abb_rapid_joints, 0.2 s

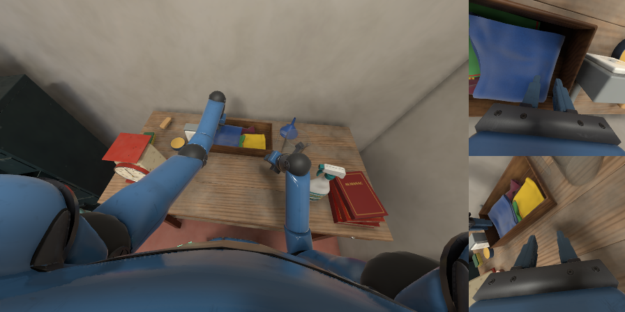R joints -11 1 133 5 -98 -141, 495 -113 149, 55 20 -81, -30 -86 -42, 40. L joints -5 50 48 -8 -94 4, 714 188 82, 7 14 -99, 0 99 14, 28. Torso joints 697. Base. Camera 101 8 751, 55 7 -83, 12 -99 0
T_ROB_R: MoveAbsJ [-11.1,0.7,132.8,5.4,-98.0,-141.3], vmax, fine, tool0;
T_ROB_R: g_MoveTo 40.3;
T_ROB_L: MoveAbsJ [-5.4,49.9,48.0,-8.5,-94.4,4.3], vmax, fine, tool0;
T_ROB_L: g_MoveTo 28.1;
Set_torso [697.0];
Set_base [0.0,0.0,0.0];

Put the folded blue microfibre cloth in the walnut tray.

T_ROB_R: MoveAbsJ [-11.1,0.7,132.9,5.3,-98.0,-141.3], vmax, fine, tool0;
T_ROB_L: MoveAbsJ [-5.2,48.9,51.3,-7.8,-96.4,3.9], vmax, fine, tool0;
